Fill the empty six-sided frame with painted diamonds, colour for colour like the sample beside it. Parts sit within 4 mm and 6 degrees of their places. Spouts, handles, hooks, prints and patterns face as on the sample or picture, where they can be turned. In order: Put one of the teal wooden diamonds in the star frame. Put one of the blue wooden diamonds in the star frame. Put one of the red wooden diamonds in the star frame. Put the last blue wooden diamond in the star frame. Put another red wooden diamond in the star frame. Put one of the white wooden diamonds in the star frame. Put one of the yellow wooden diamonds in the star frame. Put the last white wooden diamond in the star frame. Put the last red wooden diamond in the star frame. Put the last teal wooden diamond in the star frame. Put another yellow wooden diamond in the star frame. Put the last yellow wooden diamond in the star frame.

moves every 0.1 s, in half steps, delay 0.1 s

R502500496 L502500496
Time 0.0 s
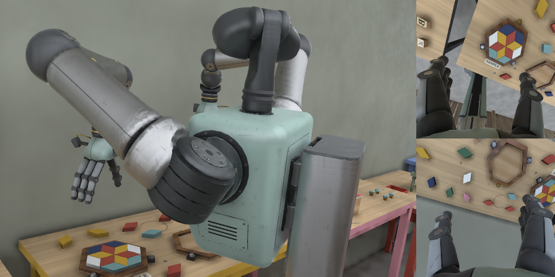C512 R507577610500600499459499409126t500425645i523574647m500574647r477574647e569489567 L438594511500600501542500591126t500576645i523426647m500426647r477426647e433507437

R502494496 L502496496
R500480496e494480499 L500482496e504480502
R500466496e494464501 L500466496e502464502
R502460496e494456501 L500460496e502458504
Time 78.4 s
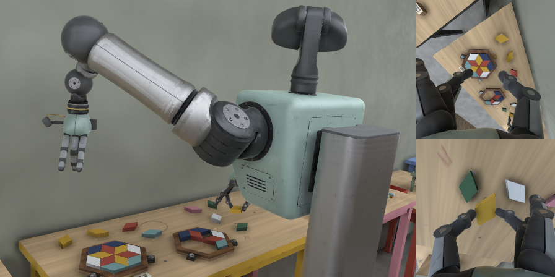C512 R542642621500600501405500530034t500473645i523583643m500525646r477584642e609541620 L413585537500600500485500599047t500534645i523397629m500469647r477397629e438498468

R449502422498464500500i500499500r500496502e437494503
R447502419498466500500
R445502419500466500500i500499500r500496502
R443504415500466500500i500497501
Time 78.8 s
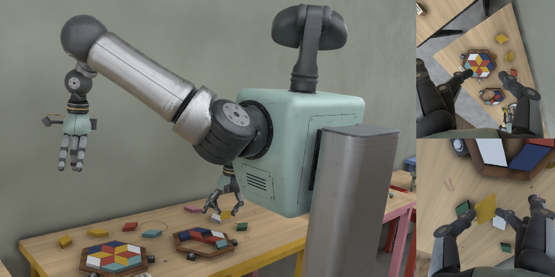C512 R530642604500600500400500504034t500473645i523582644m500525646r477580644e595541620 L413585537500600500485500599047t500534645i523397629m500469647r477397629e438498468

R444502413500468500500
R445506417500474502500i500497501r500498500e419504485
R452512430500480502500e424504481
R468520450500486500500
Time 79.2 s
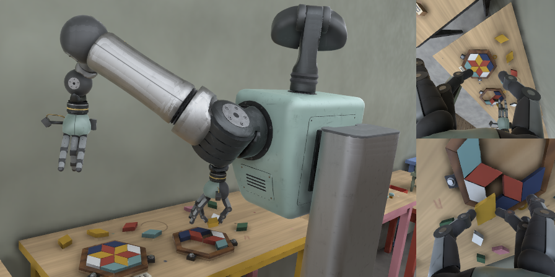C512 R518644586500600501401500483034t500473645i523578645m500525646r477577645e577543617 L413585537500600500485500599047t500534645i523397629m500469647r477397629e438498468

R483524472500492500500
R495520487
R502510496
hold
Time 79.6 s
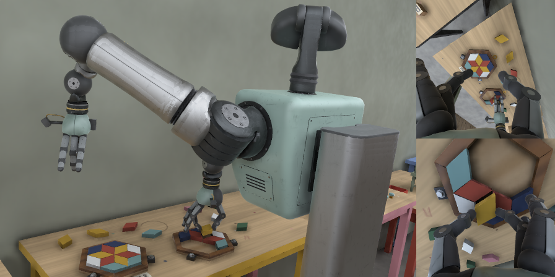C512 R516647582500600501402500479034t500473645i523578645m500525646r477577645e573545615 L413585537500600500485500599047t500534645i523397629m500469647r477397629e438498468

R502502500
hold
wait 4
R504502500
hold
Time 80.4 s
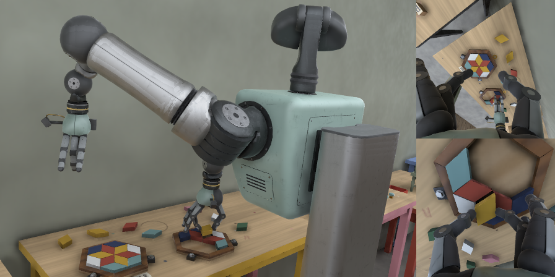C512 R516648582500600501402500479034t500473645i523578645m500525646r477577645e573546616 L413585537500600500485500599047t500534645i523397629m500469647r477397629e438498468

hold
hold
R504504498
R506508499500498500500
R506508499
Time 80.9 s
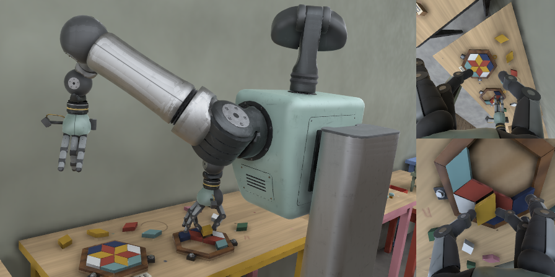C512 R516648583500600500402500479034t500473645i523578645m500525646r477577645e573546616 L413585537500600500485500599047t500534645i523397629m500469647r477397629e438498468

hold
hold
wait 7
R500504498
R500506498
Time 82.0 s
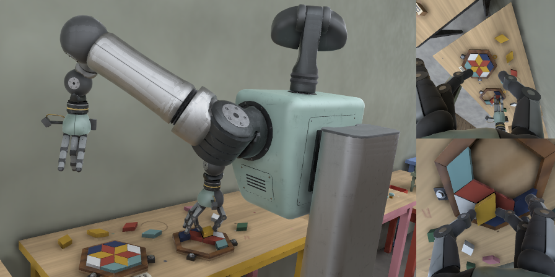C512 R516649582500600500402500479034t500473645i523578645m500525646r477577645e573546616 L413585537500600500485500599047t500534645i523397629m500469647r477397629e438498468

R502508500
R502508500
hold
hold
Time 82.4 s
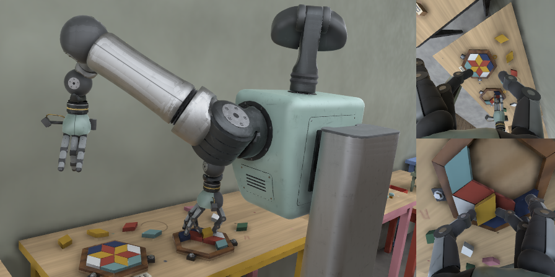C512 R516650582500600500402500479035t500473645i523578645m500525647r477577645e573547615 L413585537500600500485500599047t500534645i523397629m500469647r477397629e438498468

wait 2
Rt500503499m500495499
Rt500499500m500499500
Rm500501500
hold
Rt500499500m500501500
Ri500502499m500502500r500502499
Rt500495500i500503499m500505500r500503499
Rt500496500i500511494r500511495
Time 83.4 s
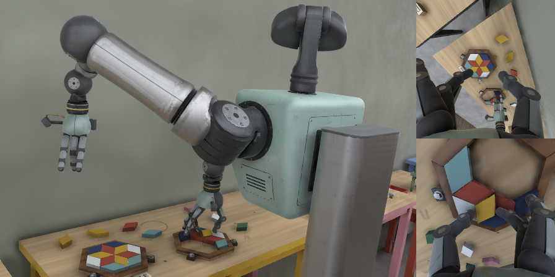C512 R516650582500600500402500479039t500471645i523579645m500528647r477578644e573547615 L413585537500600500485500599047t500534645i523397629m500469647r477397629e438498468

Ri500514492m500503500r500513493
Ri500514492r500516490
R504492500i500512492r500515490
R504474502i500510492r500511492
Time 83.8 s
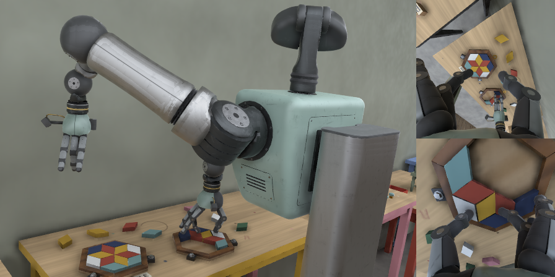C512 R516650582500600500402500479046t500468645i523594636m500531647r477593636e574547616 L413585537500600500485500599047t500534645i523397629m500469647r477397629e438498468

R507466523500494500500i500505495r500506495
R516470556500482500500i500507494r500502498
R519482579498472500500i500507494r500504497
R521492581498468500500i500504496r500503498e539472511
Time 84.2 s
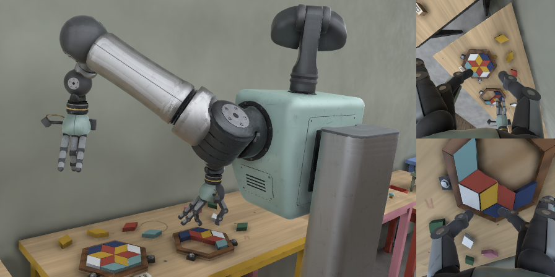C512 R518643591500600500405500470046t500468645i523599632m500531647r477599632e581542618 L413585537500600500485500599047t500534645i523397629m500469647r477397629e438498468

R521498577500466500500i500502498r500503497
R518500573502466500500
R518502571502466500500
R518502573500466500500r500503497
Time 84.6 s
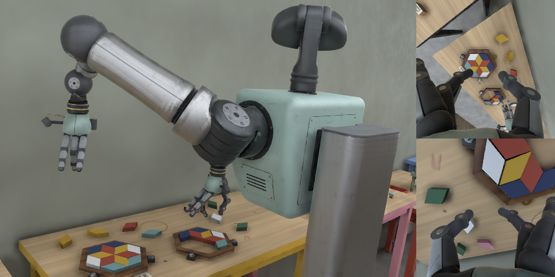C512 R522643608500600500416500446046t500468645i523603629m500531647r477600631e588538620 L413585537500600500485500599047t500534645i523397629m500469647r477397629e438498468

R520506575500468500500
R518512573502470500500
R515520560502478500500
R510528537500486500500
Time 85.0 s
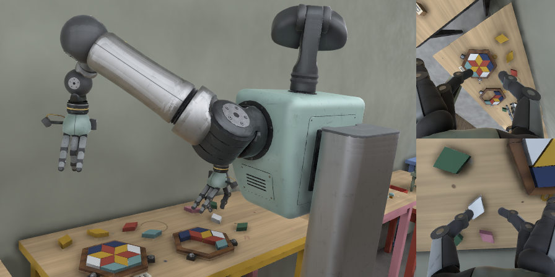C512 R526644624500600500430500428046t500468645i523603629m500531647r477600632e591538620 L413585537500600500485500599047t500534645i523397629m500469647r477397629e438498468

R506526515
R504516502
R502506498502500500500
R500502498
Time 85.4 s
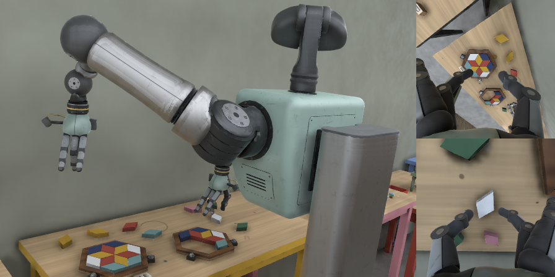C512 R526649628500600500433500425046t500468645i523603629m500531647r477600632e590540620 L413585537500600500485500599047t500534645i523397629m500469647r477397629e438498468

hold
hold
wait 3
R502500496
hold
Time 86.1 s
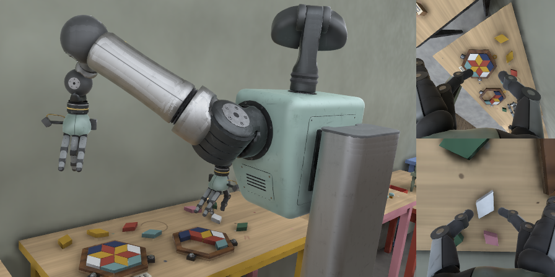C512 R526649628500600500433500425046t500468645i523603629m500531647r477600632e590540620 L413585537500600500485500599047t500534645i523397629m500469647r477397629e438498468

hold
hold
R500518500t500501500m500497499r500502498
R500532502t500505499i500496503m500492498r500500499
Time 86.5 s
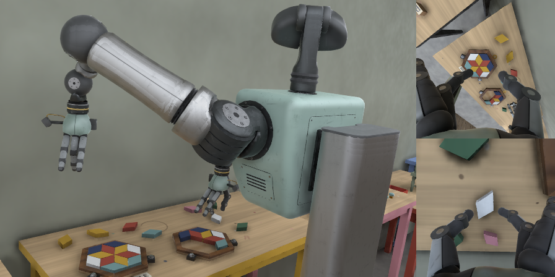C512 R526650628500600500433500425046t500468645i523603629m500531647r477600632e590541620 L413585537500600500485500599047t500534645i523397629m500469647r477397629e438498468

R502534500t500503500i500499500m500497500r500503497e482510498
R502524500t500504501i500501499m500496501e486504498
R500514498t500504501m500498501r500505496e490504499
Rt500500501m500499500e496506500
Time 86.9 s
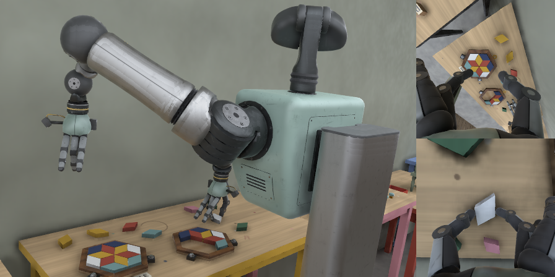C512 R526655628500600500433500425037t500471645i523603629m500526647r477599632e588543619 L413585537500600500485500599047t500534645i523397629m500469647r477397629e438498467

Rt500504499i500498502m500494498r500502498
R502498498t500506498i500494505m500490497r500496503
R502482498i500494505r500494505
R500464496500498500500t500507498i500494505m500490498r500494505
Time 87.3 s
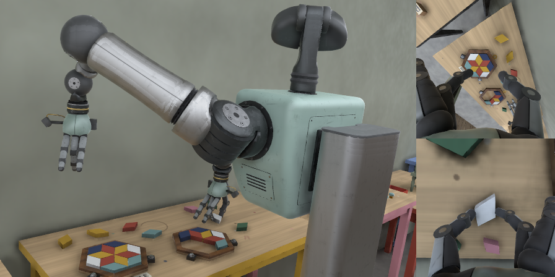C512 R526654628500600500433500425035t500472645i523599632m500525646r477598633e589542620 L413585537500600500485500599047t500534645i523397629m500469647r477397629e438498468

R493450475500496500500i500494505r500494505
R483444452500494500500i500493505r500493505
R474460431500490500500i500493505r500493505e476474495
R468480414500486500500i500493504e459484491
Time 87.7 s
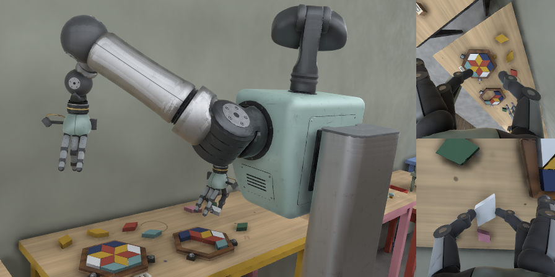C512 R523643619499600500437500422034t500473645i523591638m500525646r477591639e588536620 L413585537500600500485500599047t500534645i523397629m500469647r477397629e438498467

R464494407500484500500i500493504r500495503
R464500407500482500500i500493504
R467502406500480500500i500493504
R466502408500480500500i500493503r500497501
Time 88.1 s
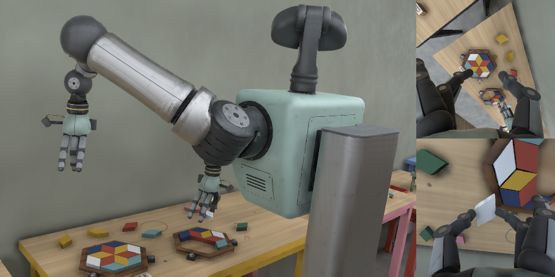C512 R515642598500600501449500414034t500473645i523583643m500525646r477586642e578537617 L413585537500600500485500599047t500534645i523397629m500469647r477397629e438498468

R465502405498480500500e436500479
R465502405498482500500i500497501r500496502e433498474
R466502408500482500500r500495502
R466502408500484500500
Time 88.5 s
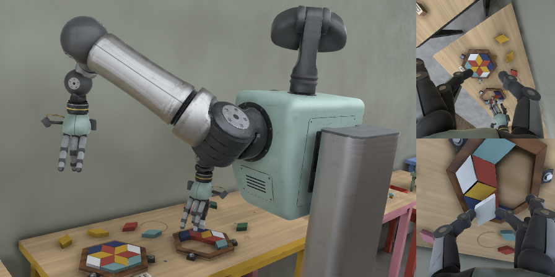C512 R507642578500600500462500408034t500473645i523578645m500525646r477582643e563537611 L413585537500600500485500599047t500534645i523397629m500469647r477397629e438498468

R471508416500486500500
R474512429500490500500r500498501
R482520450500494500500
R491524471500496502500
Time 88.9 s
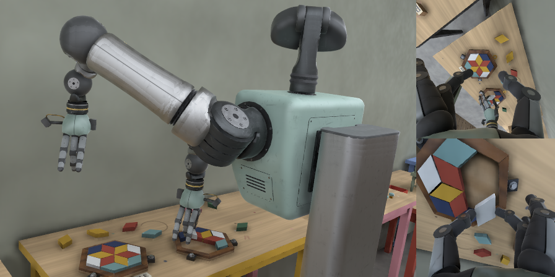C512 R501645562501600500469500405034t500473645i523578645m500525646r477578645e551541604 L413585537500600500485500599047t500534645i523397629m500469647r477397629e438498468

R499518490
R502510498
hold
hold
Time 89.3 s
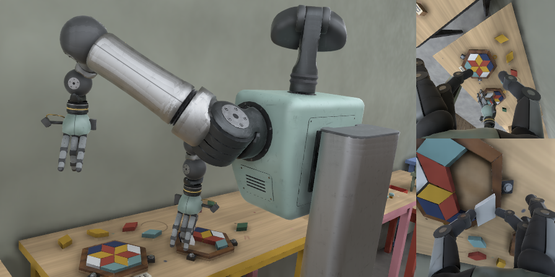C512 R500647561500600500470500405034t500473645i523578645m500525646r477578645e550543603 L413585537500600500485500599047t500534645i523397629m500469647r477397629e438498468

hold
hold
hold
R504502502
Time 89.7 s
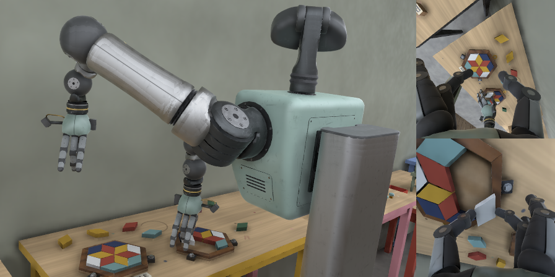C512 R500647561500600500470500405034t500473645i523578645m500525646r477578645e550543603 L413585537500600500485500599047t500534645i523397629m500469647r477397629e438498468

hold
hold
hold
R510508503
R513516508
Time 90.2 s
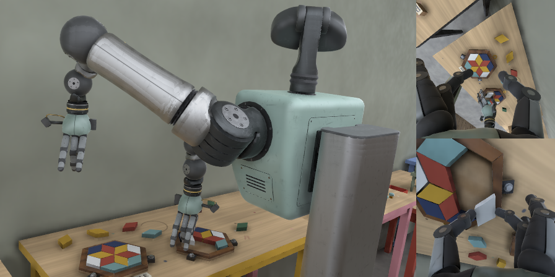C512 R500647561500600500470500405034t500473645i523578645m500525646r477578645e551543604 L413585537500600500485500599047t500534645i523397629m500469647r477397629e438498468

R511520507
R506518503
R502514498
R502508498
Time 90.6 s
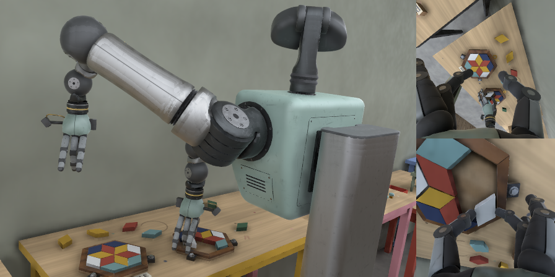C512 R502651562500600500470500405034t500473645i523578645m500525646r477578645e551545604 L413585537500600500485500599047t500534645i523397629m500469647r477397629e438498468

hold
hold
R502502500
hold
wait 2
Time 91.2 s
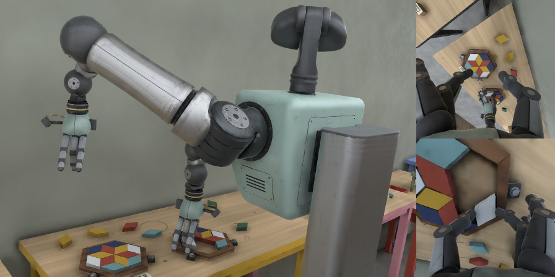C512 R501652562500600500470500405034t500473645i523578645m500525646r477578645e551546604 L413585537500600500485500599047t500534645i523397629m500469647r477397629e438498468

R500502498
R498502496500502500500
R498502496
Rt500505499m500493498 L504500500498500500500
R502504498t500502500m500497500
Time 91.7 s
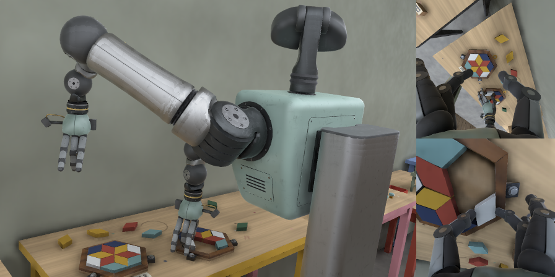C512 R501652562500600500469500405034t500473645i523578645m500525646r477578645e550546604 L413585537500600500485500599047t500534645i523397629m500469647r477397629e438498468

R502504498t500499500m500501500
L504502498
R502502498t500499500m500501500
R502500496t500499500
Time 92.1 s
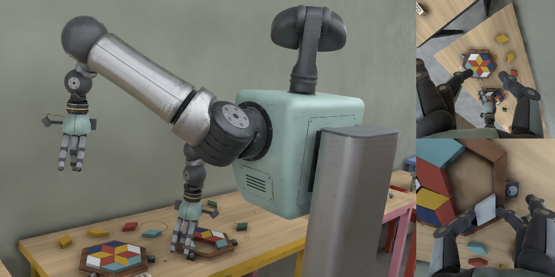C512 R501652561500600500469500405038t500471645i523578645m500526647r477578645e550546603 L413585537500600499485501599047t500534645i523397629m500469647r477397629e438498468

R502496498t500497500m500503500e496490498 L506502503
R502478500t500495500m500504500e500476502 L512512516
R505460507i500503499m500504500r500503499 L523526531500498500500
R516450534t500498500i500512494r500513493 L534544550500494500500
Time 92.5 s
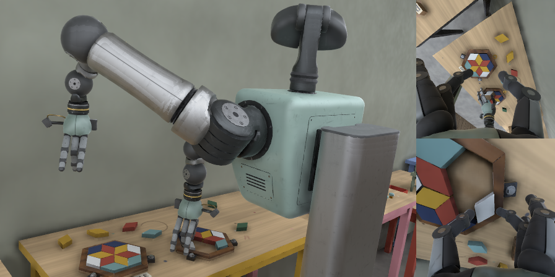C512 R501649561500600500469500405043t500468645i523578645m500529647r477578645e551542604 L414587539500600500485500599047t500534645i523397629m500469647r477397629e438500472

R527448565i500514492r500514492 L545554568500492502500
R534464588i500514492m500501500r500514492 L552562576500490502500
R537482599i500513491r500513491 L553564579502490500500
R539490599i500510492r500510492e563476527 L550564576502490500500
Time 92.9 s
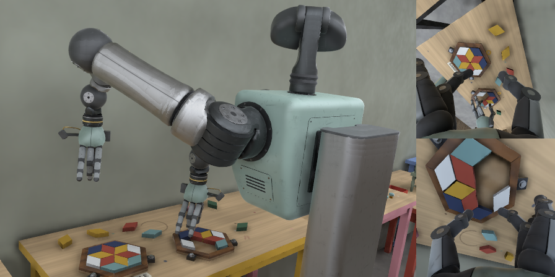C512 R506640576500600500469500405046t500467645i523594636m500531647r477594636e565536612 L424599554500600499479501598047t500534645i523397629m500469647r477397629e439507486

R539490599i500506495 L548564574502488500500
R539490599 L548564572500488502500
R537492599r500504496 L548566572500488502500
R537494599i500502498r500504496 L548570570502488500500
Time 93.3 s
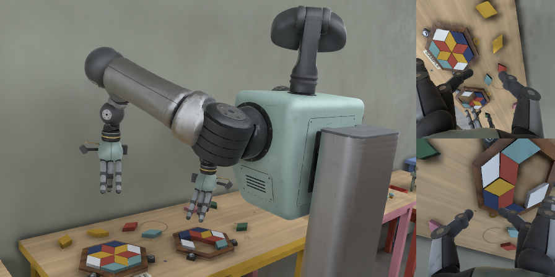C512 R514637599499600500469500405046t500467645i523601631m500531647r477598633e579532617 L434613571500600499470501595047t500534645i523397629m500469647r477397629e445517504

R537494599r500506494 L545576566502488500500
R537492599i500501499e536486506 L539582561502488500500
R537492597i500503497 L534586554502490500500
R535492595r500504496 L527588541502492502500
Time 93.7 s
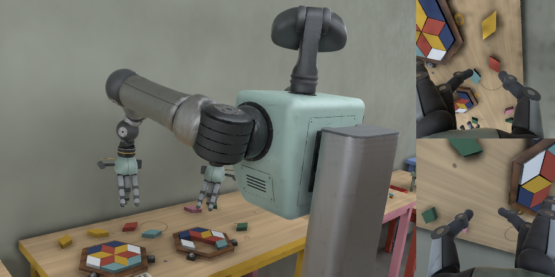C512 R522636621499600500469499405046t500467645i523600631m500531647r477599632e589530619 L443630586501600499462501592047t500534645i523397629m500469647r477397629e455532519

R533494584500500498500i500503497 L521584529502494502500
R525492565i500503497 L511568513502496500500
R515494542 L504550502
R508496519 L500528496
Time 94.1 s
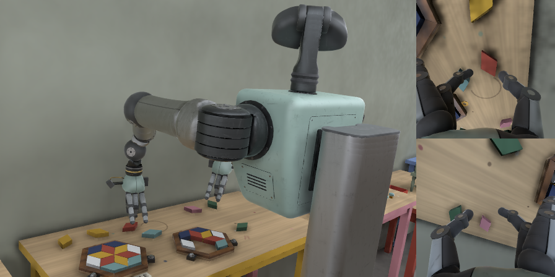C512 R528634639500600499469499405046t500467645i523600631m500531647r477598633e592530620 L447647592500600499458501591047t500534645i523397629m500469647r477397629e462544525

Rr500504496 L501512494
hold
hold
hold
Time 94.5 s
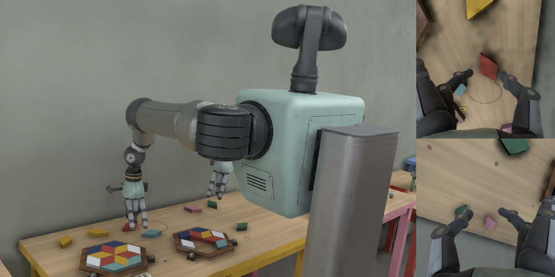C512 R529634640500600500469500405046t500467645i523600631m500531647r477598633e593530620 L447649592500600500458500591047t500534645i523397629m500469647r477397629e462545525

Rr500504496
R498502496
R497502494 L499500494500498500500
R497500494r500506494 L499498494
L499500494500500500500
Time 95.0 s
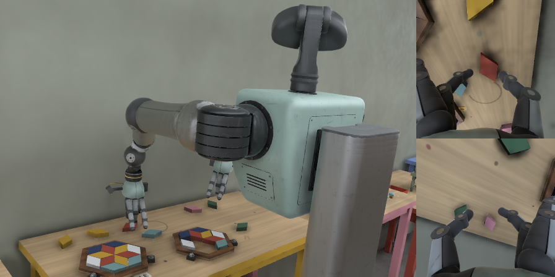C512 R528634640500600500469500405046t500467645i523600631m500531647r477598633e592530620 L447649592500600500457500590047t500534645i523397629m500469647r477397629e462545525

hold
Rr500504496
Lt500499500m500501500
L500512500t500497499i500501501m500504499r500501501
L499526506t500499500m500501500
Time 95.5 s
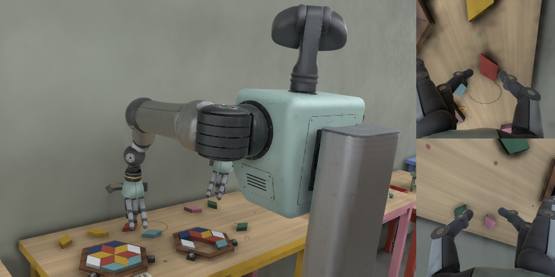C512 R528634640500600500469500405046t500467645i523600631m500531647r477599633e592530620 L447649592500600500457500590046t500533645i523397629m500469647r477397629e463546526

L501532506t500496500m500504500
Rr500504496 L500526502t500496500m500505500
L500516496t500495500
Lt500495500
